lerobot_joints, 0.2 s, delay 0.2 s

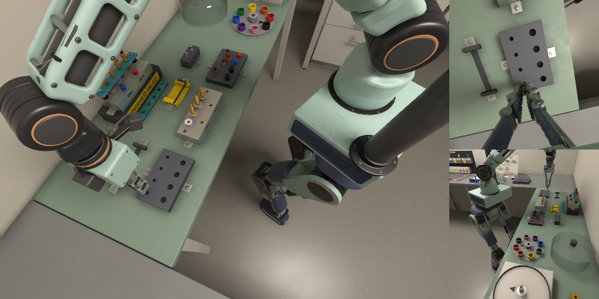R joints -41 48 43 85 -36 61 -22, 238 527 946, 0 1 -100, -91 -42 0, 9. Torso joints 376. Camera -26 465 1430, 35 -27 -90, -68 -73 -5
{"j1.pos": -40.9, "j2.pos": 48.2, "j3.pos": 43.3, "j4.pos": 85.1, "j5.pos": -35.9, "j6.pos": 60.5, "j7.pos": -22.2, "grip.pos": 7, "t1.pos": 375.7}

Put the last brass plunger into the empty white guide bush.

{"j1.pos": -31.2, "j2.pos": 40.3, "j3.pos": 45.7, "j4.pos": 95.7, "j5.pos": -32.9, "j6.pos": 58.0, "j7.pos": -26.6, "grip.pos": 0, "t1.pos": 375.7}
